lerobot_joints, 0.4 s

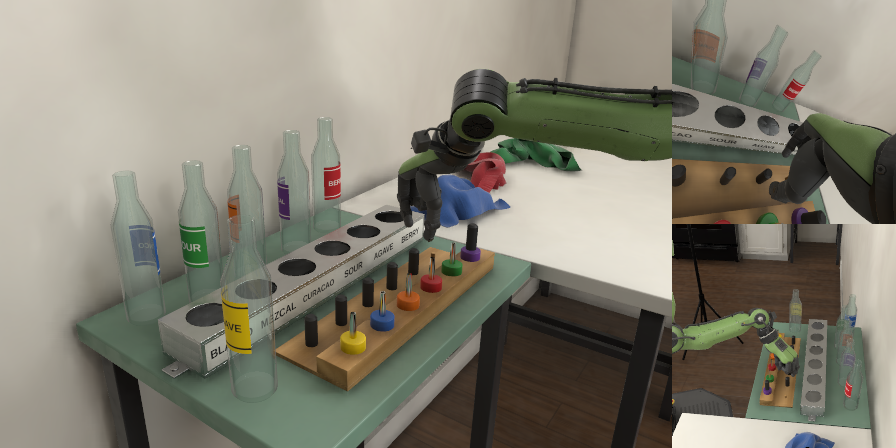R joints -4 31 102 -76 58, 443 -396 905, 0 0 -100, 65 -76 0, 25, tips 15 19 124, 15 75 125, 7 44 74, -10 40 66. Torso joints 844. Base. Camera 330 396 1237, 27 -88 -38, -96 -29 -1
{"j1.pos": -3.9, "j2.pos": 30.7, "j3.pos": 102.3, "j4.pos": -76.2, "j5.pos": 57.9, "grip.pos": 26, "thumb_x.pos": 14.9, "thumb_y.pos": 18.8, "thumb_z.pos": 123.9, "index_x.pos": 14.9, "index_y.pos": 74.7, "index_z.pos": 125.4, "middle_x.pos": 6.6, "middle_y.pos": 43.8, "middle_z.pos": 74.0, "ring_x.pos": -9.9, "ring_y.pos": 40.3, "ring_z.pos": 66.0, "t1.pos": 843.6, "forward.pos": 0.0, "left.pos": 0.0, "turn_left.pos": 0.0}

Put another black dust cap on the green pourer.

{"j1.pos": -3.9, "j2.pos": 29.4, "j3.pos": 98.7, "j4.pos": -70.7, "j5.pos": 54.4, "grip.pos": 26, "thumb_x.pos": 14.5, "thumb_y.pos": 19.0, "thumb_z.pos": 123.9, "index_x.pos": 14.8, "index_y.pos": 74.8, "index_z.pos": 125.4, "middle_x.pos": 6.6, "middle_y.pos": 43.4, "middle_z.pos": 73.4, "ring_x.pos": -10.0, "ring_y.pos": 40.8, "ring_z.pos": 65.6, "t1.pos": 843.6, "forward.pos": 0.0, "left.pos": 0.0, "turn_left.pos": 0.0}
